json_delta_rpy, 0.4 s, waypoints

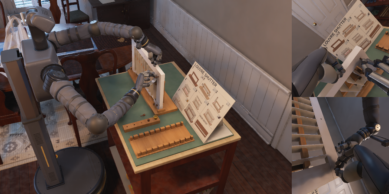R 595 -240 276, 100 -2 -4, 4 70 71, 6, tips 15 37 123, 23 58 125, 6 58 124, -10 42 56, -22 42 51. L 630 -174 318, 1 -1 -100, -91 40 -2, 0, tips 9 -43 123, 19 -45 124, 6 -44 67, -10 -41 59, -22 -40 54. Base. Camera 47 -1435 1191, 30 72 -63, 92 -39 -1

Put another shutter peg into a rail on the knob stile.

{"right": {"position": {"x": 6.1, "y": -0.7, "z": -2.6}, "rotation": {"roll": -0.3, "pitch": 0.7, "yaw": 0.0}, "grip": 0.00, "thumb": {"thumb_x": 2.0, "thumb_y": 16.0, "thumb_z": -6.0}, "index": {"index_x": -1.0, "index_y": -9.0, "index_z": -4.0}, "middle": {"middle_x": -1.0, "middle_y": -7.0, "middle_z": -3.0}, "ring": {"ring_x": -0.2, "ring_y": 0.2, "ring_z": -0.1}, "little": {"little_x": 0.6, "little_y": -0.8, "little_z": 0.3}}, "left": {"position": {"x": 3.2, "y": 0.3, "z": -16.7}, "rotation": {"roll": 0.5, "pitch": 0.7, "yaw": -0.1}, "thumb": {"thumb_x": 7.2, "thumb_y": -8.0, "thumb_z": -2.1}, "index": {"index_x": 0.4, "index_y": 5.2, "index_z": -2.2}, "middle": {"middle_x": 0.0, "middle_y": 0.0, "middle_z": 0.1}, "ring": {"ring_x": -0.1, "ring_y": -0.1, "ring_z": 0.4}, "little": {"little_x": 0.2, "little_y": 0.0, "little_z": -0.1}}}
